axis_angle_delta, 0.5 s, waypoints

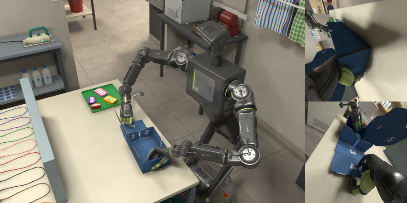R 415 -276 5, 7 14 -99, 49 86 15, 27, tips 17 18 106, 16 76 107, 6 43 74, -10 40 66, -21 39 60. L 512 89 28, 79 -7 -61, 21 96 17, 5, tips 15 -33 124, 21 -54 125, 4 -52 124, -12 -50 122, -27 -52 109. Base. Camera 1085 892 1180, -47 -65 -60, -81 59 0

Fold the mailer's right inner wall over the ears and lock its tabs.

right position: 0.4 1.5 -0.2; rotation: 0.85 -0.41 -0.33 0.4; gripper: 2.7; thumb: 0.0 0.0 0.0; index: 0.0 0.0 0.1; middle: 0.0 0.0 0.0; ring: 0.0 0.0 -0.1; little: 0.0 0.0 0.0
left position: 0.0 0.1 -0.8; rotation: 0.19 -0.93 0.30 1.8; gripper: 0.0; thumb: 0.1 -1.3 -0.5; index: -0.1 0.6 -0.2; middle: 0.0 0.2 -0.1; ring: 0.0 0.1 0.0; little: 0.0 0.0 0.0
base: 0.0 0.0 0.0
